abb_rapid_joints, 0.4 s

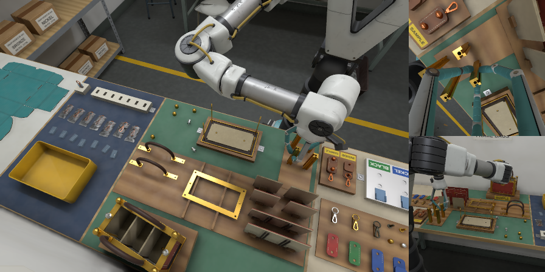R joints 68 28 -84 115 -110 94 -43, 351 1 65, 0 0 -100, 61 -79 0, 13, tips 0 -14 199, 10 6 199, -12 8 199. Torso joints 394. Base. Camera 773 -84 740, -44 -28 -86, -49 87 -4
MoveAbsJ [68.1,27.9,-83.8,114.8,-110.4,94.2,-42.8], vmax, fine, tool0;
g_MoveTo 13.3;
Set_thumb [0.0,-14.1,199.0];
Set_index [9.6,5.6,198.7];
Set_middle [-11.7,7.7,198.9];
Set_torso [393.7];
Set_base [0.0,0.0,0.0];

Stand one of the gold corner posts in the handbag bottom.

MoveAbsJ [69.7,28.5,-81.6,116.4,-107.9,96.5,-38.1], vmax, fine, tool0;
g_MoveTo 0.0;
Set_thumb [0.0,-8.2,197.4];
Set_index [4.2,2.5,197.0];
Set_middle [-3.7,0.9,195.7];
Set_base [0.0,0.1,0.0];
